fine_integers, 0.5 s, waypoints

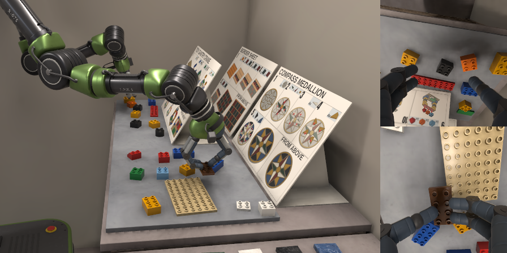R 604 -613 57, 0 0 -100, -99 11 0, 15, tips 0 -16 129, 12 16 130, -12 16 130. L 518 49 94, 25 -7 -97, 10 99 -5, 79, tips 0 49 145, 12 -48 147, -12 -48 147. Base. Camera 282 -1445 495, 30 89 -34, 95 -30 3
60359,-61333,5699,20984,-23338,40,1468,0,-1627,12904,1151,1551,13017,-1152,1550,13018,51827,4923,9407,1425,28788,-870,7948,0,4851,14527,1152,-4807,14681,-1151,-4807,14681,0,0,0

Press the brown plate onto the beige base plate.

57369,-67422,4041,21231,-23121,142,0,0,-1077,12628,1152,1160,12856,-1152,1159,12857,51834,4913,9396,1423,28788,-865,7975,0,4917,14609,1152,-4774,14601,-1152,-4774,14601,-2,0,-1
